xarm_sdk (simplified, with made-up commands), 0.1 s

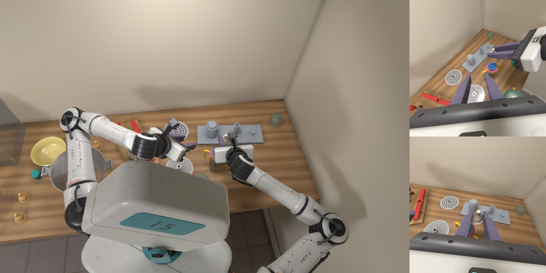R 537 25 199, 66 44 -61, 55 -83 0, 30. L 427 129 252, 65 -15 -74, -22 -98 0, 41. Base. Camera -54 -142 1139, 50 21 -84, 44 -90 3
right.set_servo_cartesian([537.2, 24.6, 199.1, -180.0, -52.7, 33.5])
right.set_gripper_position(196)
left.set_servo_cartesian([427.1, 128.6, 252.0, 180.0, -42.1, -12.7])
left.set_gripper_position(269)
base.move(0.0, 0.0, 0.0)

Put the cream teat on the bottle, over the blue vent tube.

right.set_servo_cartesian([507.0, 35.4, 199.1, -180.0, -52.7, 35.0])
right.set_gripper_position(177)
left.set_servo_cartesian([427.0, 128.4, 251.6, 180.0, -42.1, -12.7])
base.move(-0.1, 0.0, 0.0)
